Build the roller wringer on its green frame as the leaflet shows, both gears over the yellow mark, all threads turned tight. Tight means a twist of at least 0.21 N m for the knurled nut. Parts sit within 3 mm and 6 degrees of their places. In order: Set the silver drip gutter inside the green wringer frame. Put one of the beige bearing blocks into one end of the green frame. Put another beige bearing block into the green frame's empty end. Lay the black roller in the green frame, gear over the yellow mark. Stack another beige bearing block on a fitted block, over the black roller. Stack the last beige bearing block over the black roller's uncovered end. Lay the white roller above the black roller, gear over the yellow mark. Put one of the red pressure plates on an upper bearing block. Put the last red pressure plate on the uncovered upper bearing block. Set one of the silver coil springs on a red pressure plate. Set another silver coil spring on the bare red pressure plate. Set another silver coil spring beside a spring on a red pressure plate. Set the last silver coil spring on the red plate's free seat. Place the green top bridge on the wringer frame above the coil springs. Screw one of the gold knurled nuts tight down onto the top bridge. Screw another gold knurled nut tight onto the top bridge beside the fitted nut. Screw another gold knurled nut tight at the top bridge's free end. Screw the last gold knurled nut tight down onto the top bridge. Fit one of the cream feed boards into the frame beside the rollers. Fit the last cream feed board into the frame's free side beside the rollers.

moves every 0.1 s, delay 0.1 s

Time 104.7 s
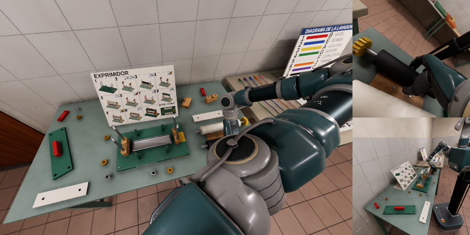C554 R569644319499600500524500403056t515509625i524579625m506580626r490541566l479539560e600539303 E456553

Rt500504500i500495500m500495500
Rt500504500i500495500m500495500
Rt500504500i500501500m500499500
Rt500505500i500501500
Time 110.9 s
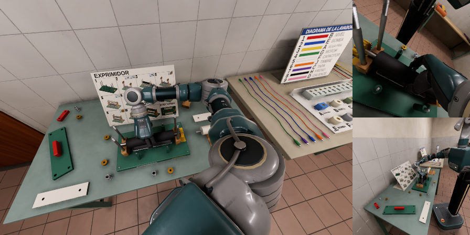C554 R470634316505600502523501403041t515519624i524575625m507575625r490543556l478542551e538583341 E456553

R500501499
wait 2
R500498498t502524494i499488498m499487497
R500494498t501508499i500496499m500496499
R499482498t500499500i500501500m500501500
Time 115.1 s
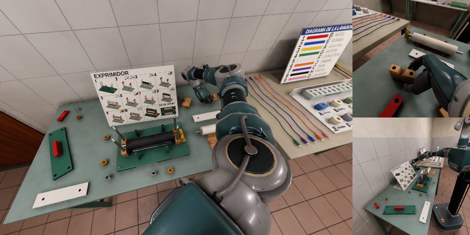C554 R554645395545587520540500408038t515518625i524571626m507570626r490541566l479540559e550569342 E456553

Rt500505500i500494500m500494500
Rt499505500i500494500m500494500
Rt499505500i500494500m500494500
Rt500505500i500494500m500494500
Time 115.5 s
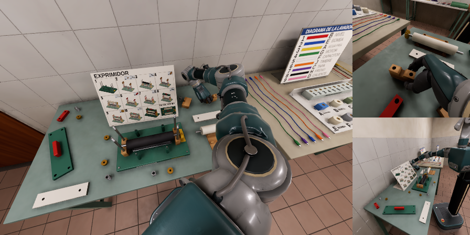C554 R554644395545587520540500408024t515524625i524563626m507562626r490541566l479540559e550569342 E456553

Rt500506500i500494500m500494500
Rt500501500i500498500
Rt501510498i499496499m499496498r500500499
Rt502518495i498493497m499493496r500500497l500500497
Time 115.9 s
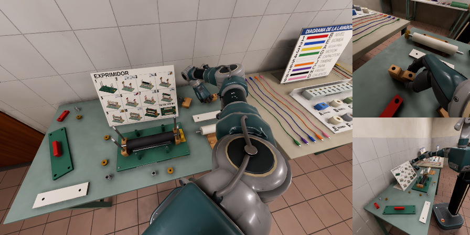C554 R554644395545587520540500408020t515525625i524561626m506560626r490541565l479540559e550569342 E456553

Rt502525492i498490496m499490494
R500497498t502523493r500500497
R500490498t502523493i498488496m500488495r500500497l501500498
R500485498l501501498
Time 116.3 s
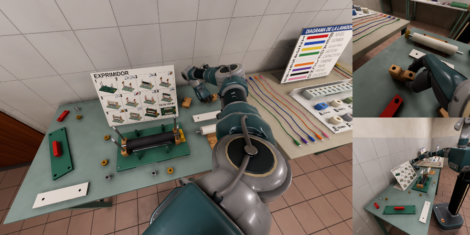C554 R554643395545587520540500408019t515527624i524561626m506560625r490541562l479540556e551568342 E456553

R500487498m499488495r500500497l501501498
R500490498r500500497l500500498
hold
Rr499501497l500500498
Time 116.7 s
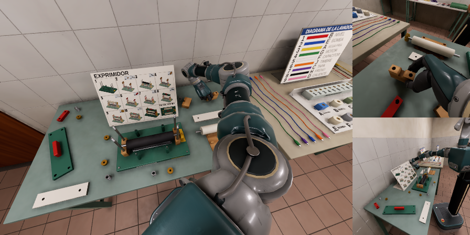C554 R554639395545587520540500408019t515526625i524561626m506560626r490541558l479540553e553566341 E456553

hold
hold
R492488492500506499500r500501499l500501499
R482477485500513499500
R474470481500518500500e494486502
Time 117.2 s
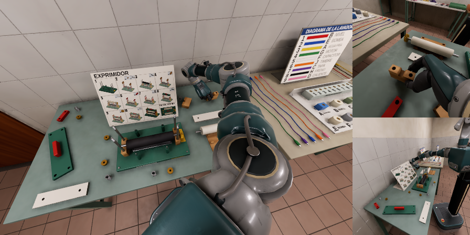C554 R552636393547586517534500406019t515526625i524561626m506560626r490542557l478541552e552565341 E456553

R472466478500521500500e491475505
R467463475500523500500e490465505
R462460472500525500500
R458461469500527500500e493467500
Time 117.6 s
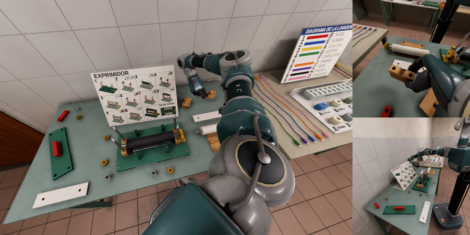C554 R539622383550586502504500400019t515527625i524561626m506560626r490542556l478541552e550553343 E456553

R455465467500527500500e498477499
R451469467500525500500e501486498
R449475466499524500500e501491498
R447480465499523500500e500494499
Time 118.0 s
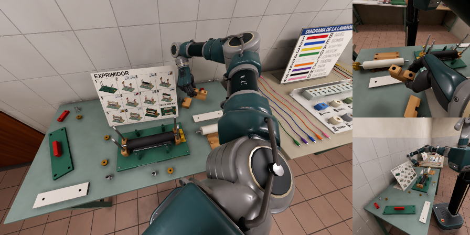C554 R516606367547586481463500407019t515527625i524561626m506560626r490542556l478541552e550544342 E456553

R446484465499522501500e500498500
R445489465499520501500e498502501
R444493466500518501500t501523493r500501499l500501499
R442496466500517500500
